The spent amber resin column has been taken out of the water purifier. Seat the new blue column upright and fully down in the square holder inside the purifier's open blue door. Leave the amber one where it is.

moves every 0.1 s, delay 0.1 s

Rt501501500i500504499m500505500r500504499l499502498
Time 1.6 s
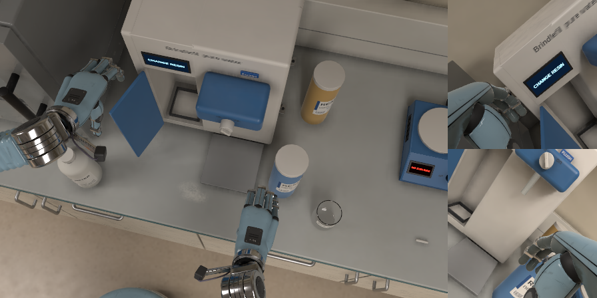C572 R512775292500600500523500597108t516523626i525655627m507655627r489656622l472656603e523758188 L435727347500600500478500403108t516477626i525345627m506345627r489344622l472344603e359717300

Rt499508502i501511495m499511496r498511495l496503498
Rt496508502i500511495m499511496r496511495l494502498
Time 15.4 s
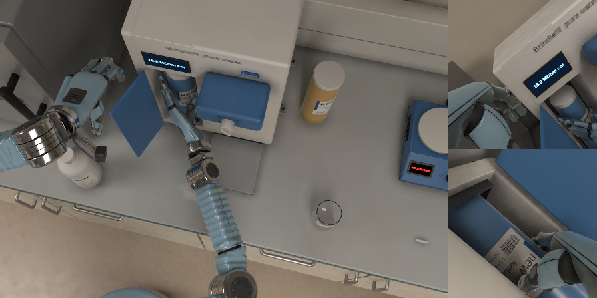C572 R477788383557497582418503558081t515586623i528684612m507685623r487685612l462673583e502788253 L435727347500600500478500403108t516477626i525345627m506345627r489344622l472344603e360717300

Rt501500501i499497502m500498502r500497502l498502496
Rt506499501i498496502m500495503
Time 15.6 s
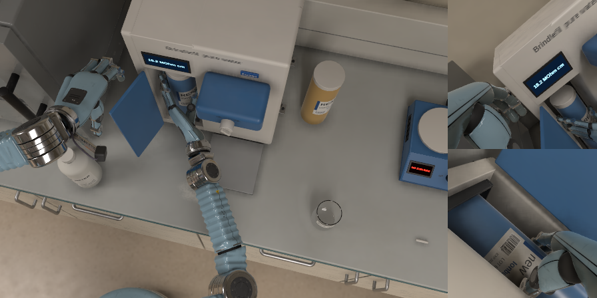C572 R477788383557497582418503558082t512586623i527683613m507685623r487685612l462672584e502788253 L435727347500600500478500403108t516477626i525345627m506345627r489344622l472344603e360717300

Rt505499501i499499501m500498501r500498502l499502497
Rt506499501l499502496
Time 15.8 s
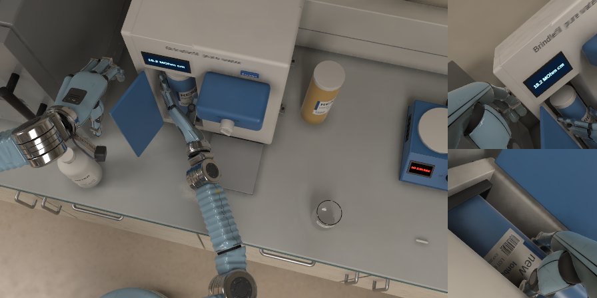C572 R477788383557497582418503557080t516585624i527681613m507682625r487683614l461672584e502788253 L435727347500600500478500403108t516477626i525345627m506345627r489344622l472344603e360717300

Rt505499500i500500501l500502496
R499501499500500499500t501500500i500498503l500502496
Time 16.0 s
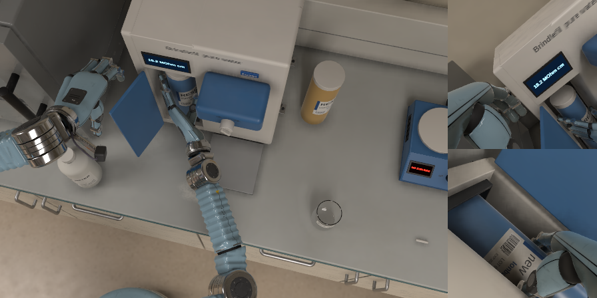C572 R477788383557497582418502557082t519584625i527683613m507682625r487682615l461672584e502788253 L435727347500600500478500403108t516477626i525345627m506345627r489344622l472344603e360717300

R500501499t498500499i500497503l500502496
R500501499t496501500i500497503l500502496
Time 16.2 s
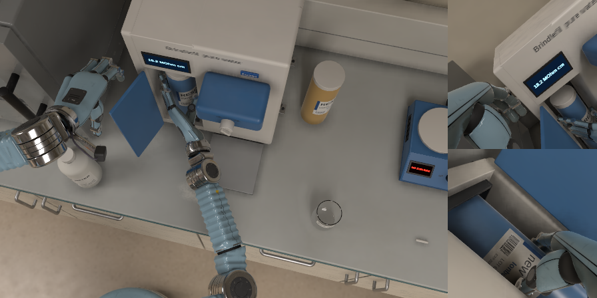C572 R477788383557497582418503557082t520584625i527682614m507682625r487682615l462672585e502788253 L435727347500600500478500403108t516477626i525345627m506345627r489344622l472344603e360717300

R499500493499498500500i501497502
R498500487499497500500i501498501
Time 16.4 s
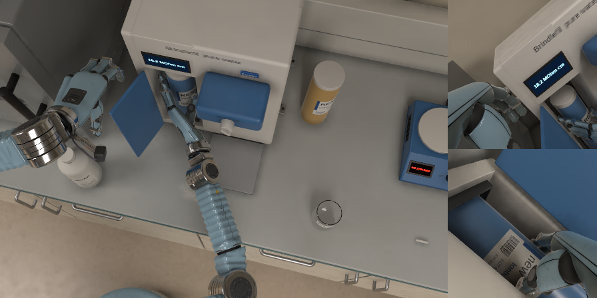C572 R477788383557497582418503557081t518585625i526681615m507682625r487682615l462671585e503788252 L435727347500600500478500403108t516477626i525345627m506345627r489344622l472344603e359717300

R497499484500497499500t499499500i501501498l499502496
R498499484500497499500t500499500i501503496
